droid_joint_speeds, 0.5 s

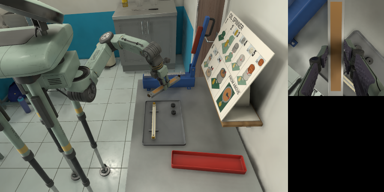R joints -74 105 72 124 -95 -96 89, 649 102 128, 24 19 -95, 63 -77 0, 31. Torso joints 609. Base. Camera 554 -779 778, -2 77 -63, 100 -4 -8

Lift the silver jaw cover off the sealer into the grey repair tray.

[0.45, 0.16, 0.22, -0.03, -0.13, -0.07, -1.11, 0.80, 0.000, 0.000, 0.000, 0.000]
